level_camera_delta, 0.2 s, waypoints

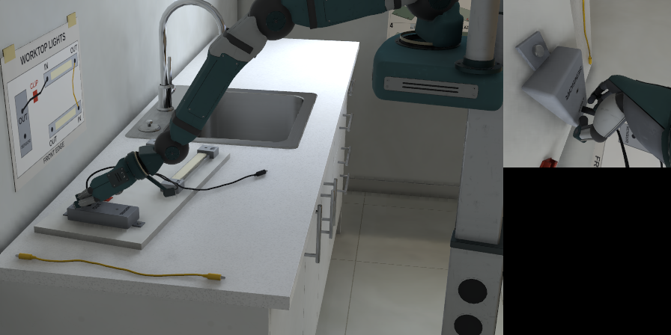R -367 767 1663, -65 60 46, -60 -3 -80, 18, tips 16 23 106, 17 70 108, 7 43 73. Base. Camera 818, 0 38 93, 100 0 0

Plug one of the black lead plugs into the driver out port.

R512489492500500500495t501505499i501495498m500500499 B500500500
